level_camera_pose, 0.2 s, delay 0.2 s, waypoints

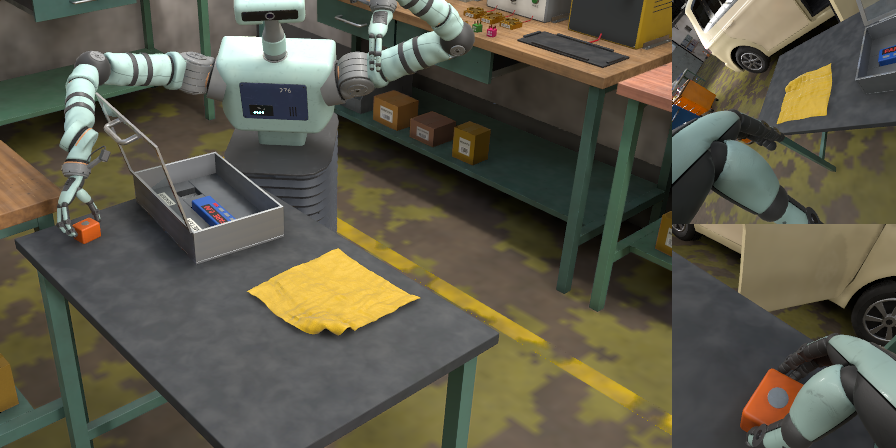R -570 1009 1734, 42 89 -20, -62 12 -78, 56, tips 12 6 105, 18 75 106, 4 73 105. L 101 699 2006, 0 100 0, 8 0 100, 81, tips 13 10 103, 18 -89 104, 3 -90 105. Base. Camera 1865, 0 50 87, 100 -1 0
R357752684542589480438512422056t500500500i500500500m500500500 L525675751500600500508500600081t500500500i500500500m500500500 B500500500

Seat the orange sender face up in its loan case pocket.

R357752684543588480437513423049t500501500i500492500m500498500 L525675752 B500499500
